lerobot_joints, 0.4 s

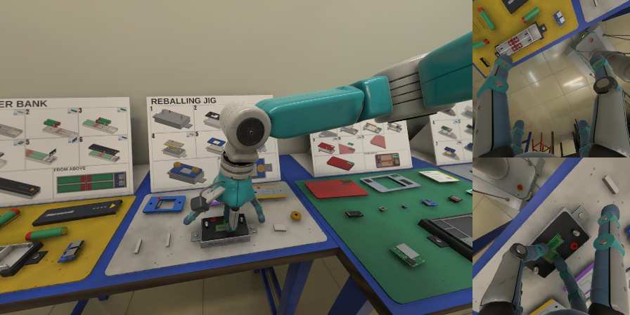R joints 55 44 -73 111 61 -76 96, 385 -141 37, 7 12 -99, 95 -31 3, 17, tips 0 -15 123, 85 0 117, 0 15 123, -77 0 121. L joints 76 71 -60 116 -81 95 -28, 404 273 270, 0 0 -100, 0 -100 0, 126, tips 0 73 123, 73 0 123, 0 -73 123, -73 0 123. Torso joints 492. Base. Camera 158 -43 313, 79 -41 -45, -46 -89 0
{"right_j1.pos": 55.1, "right_j2.pos": 43.9, "right_j3.pos": -72.8, "right_j4.pos": 111.4, "right_j5.pos": 61.5, "right_j6.pos": -76.2, "right_j7.pos": 95.9, "right_grip.pos": 13, "right_thumb_x.pos": 0.0, "right_thumb_y.pos": -15.2, "right_thumb_z.pos": 122.9, "right_index_x.pos": 85.1, "right_index_y.pos": 0.0, "right_index_z.pos": 117.5, "right_middle_x.pos": 0.0, "right_middle_y.pos": 14.9, "right_middle_z.pos": 123.1, "right_ring_x.pos": -77.4, "right_ring_y.pos": 0.0, "right_ring_z.pos": 121.3, "left_j1.pos": 76.3, "left_j2.pos": 70.9, "left_j3.pos": -60.2, "left_j4.pos": 116.3, "left_j5.pos": -81.3, "left_j6.pos": 94.8, "left_j7.pos": -27.5, "left_grip.pos": 100, "left_thumb_x.pos": 0.0, "left_thumb_y.pos": 72.7, "left_thumb_z.pos": 123.1, "left_index_x.pos": 72.8, "left_index_y.pos": 0.0, "left_index_z.pos": 123.1, "left_middle_x.pos": 0.0, "left_middle_y.pos": -72.8, "left_middle_z.pos": 123.1, "left_ring_x.pos": -72.8, "left_ring_y.pos": 0.0, "left_ring_z.pos": 123.1, "t1.pos": 491.7, "forward.pos": 0.0, "left.pos": 0.0, "turn_left.pos": 0.0}

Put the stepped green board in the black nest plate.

{"right_j1.pos": 55.7, "right_j2.pos": 43.0, "right_j3.pos": -72.7, "right_j4.pos": 109.2, "right_j5.pos": 64.0, "right_j6.pos": -76.9, "right_j7.pos": 94.4, "right_grip.pos": 1, "right_thumb_x.pos": 0.0, "right_thumb_y.pos": -7.2, "right_thumb_z.pos": 119.0, "right_index_x.pos": 85.4, "right_index_y.pos": 0.0, "right_index_z.pos": 117.3, "right_middle_x.pos": 0.0, "right_middle_y.pos": 2.3, "right_middle_z.pos": 116.5, "right_ring_x.pos": -77.3, "right_ring_y.pos": 0.0, "right_ring_z.pos": 121.4, "left_j1.pos": 76.3, "left_j2.pos": 70.8, "left_j3.pos": -60.3, "left_j4.pos": 116.3, "left_j5.pos": -81.3, "left_j6.pos": 94.8, "left_j7.pos": -27.5, "left_grip.pos": 100, "left_thumb_x.pos": 0.0, "left_thumb_y.pos": 72.7, "left_thumb_z.pos": 123.1, "left_index_x.pos": 72.8, "left_index_y.pos": 0.0, "left_index_z.pos": 123.1, "left_middle_x.pos": 0.0, "left_middle_y.pos": -72.8, "left_middle_z.pos": 123.1, "left_ring_x.pos": -72.8, "left_ring_y.pos": 0.0, "left_ring_z.pos": 123.1, "t1.pos": 491.7, "forward.pos": -0.1, "left.pos": 0.0, "turn_left.pos": 0.0}
